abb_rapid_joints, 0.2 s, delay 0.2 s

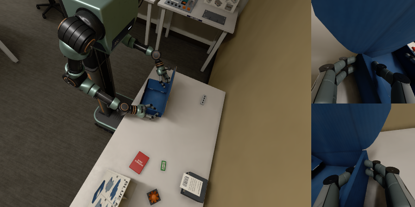R joints -28 1 97 88 -28 4, 423 -135 853, 82 46 -34, 43 -89 -18, 6, tips 0 -13 143, 12 10 145, -12 12 145. L joints -28 -4 111 37 -46 63, 403 113 860, 63 -46 -63, -27 -89 38, 34, tips 0 27 145, 12 -24 146, -12 -23 146. Torso joints 821. Base. Camera 476 -592 1753, -8 50 -86, 91 38 14
T_ROB_R: MoveAbsJ [-27.5,1.0,96.6,88.0,-27.6,3.7], vmax, fine, tool0;
T_ROB_R: g_MoveTo 6.4;
T_ROB_R: Set_thumb [0.0,-12.7,142.9];
T_ROB_R: Set_index [11.5,9.9,144.8];
T_ROB_R: Set_middle [-11.5,11.6,145.1];
T_ROB_L: MoveAbsJ [-27.9,-4.1,111.0,37.2,-46.5,62.7], vmax, fine, tool0;
T_ROB_L: g_MoveTo 33.9;
T_ROB_L: Set_thumb [0.0,27.5,144.9];
T_ROB_L: Set_index [11.5,-24.2,146.0];
T_ROB_L: Set_middle [-11.5,-22.9,145.9];
Set_torso [821.4];
Set_base [0.0,0.0,0.0];

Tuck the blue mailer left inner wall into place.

T_ROB_R: MoveAbsJ [-28.5,-1.8,94.9,96.2,-24.1,-6.1], vmax, fine, tool0;
T_ROB_R: g_MoveTo 0.3;
T_ROB_R: Set_thumb [0.0,3.7,134.6];
T_ROB_R: Set_index [11.5,-1.9,139.4];
T_ROB_R: Set_middle [-11.5,-1.9,139.2];
T_ROB_L: MoveAbsJ [-26.1,-7.1,109.8,29.9,-45.3,61.9], vmax, fine, tool0;
T_ROB_L: g_MoveTo 11.0;
T_ROB_L: Set_thumb [0.0,18.1,142.4];
T_ROB_L: Set_index [11.5,-16.0,144.6];
T_ROB_L: Set_middle [-11.5,-15.5,144.4];
Set_base [0.0,0.1,0.0];
